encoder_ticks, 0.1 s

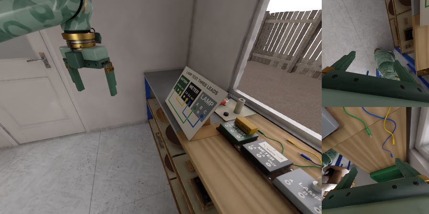R joints 112 63 -110 54 -149 141 -86, 437 -619 166, -44 -15 -89, 32 -95 0, 110. L joints 140 54 -104 97 164 -133 93, 469 310 348, 0 0 -100, 0 -100 0, 110. Torso joints 267. Base. Head 15 34. Camera 182 23 520, 80 22 -56, 27 -96 0
3325,2769,802,2665,354,3652,1072,110,3635,2667,868,3150,3913,529,3101,110,267,0,0,2048,2223,2436

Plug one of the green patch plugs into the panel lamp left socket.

3324,2769,803,2665,355,3650,1072,110,3636,2666,868,3150,3913,529,3102,110,267,4,-3,2060,2223,2436
